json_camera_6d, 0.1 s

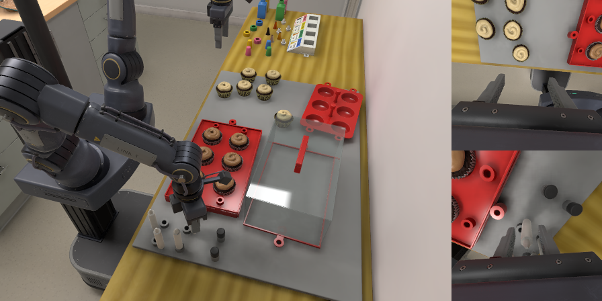R -84 179 835, 0 69 72, 37 67 -64, 40. L -13 -380 1110, -1 69 72, -26 70 -67, 75. Base. Camera 800, 0 -69 -72
{"right": {"position": [-0.084, 0.179, 0.835], "rotation": [0.929, -0.267, 0.257, 0.371, 0.671, -0.642], "gripper": 0.040}, "left": {"position": [-0.013, -0.380, 1.110], "rotation": [0.966, 0.191, -0.176, -0.260, 0.696, -0.669], "gripper": 0.075}, "base": [0.000, 0.000, 0.000]}

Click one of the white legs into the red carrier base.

{"right": {"position": [-0.084, 0.178, 0.835], "rotation": [0.929, -0.266, 0.258, 0.371, 0.668, -0.645], "gripper": 0.000}, "left": {"position": [-0.013, -0.380, 1.110], "rotation": [0.966, 0.191, -0.176, -0.260, 0.696, -0.669], "gripper": 0.075}, "base": [0.000, 0.000, 0.000]}
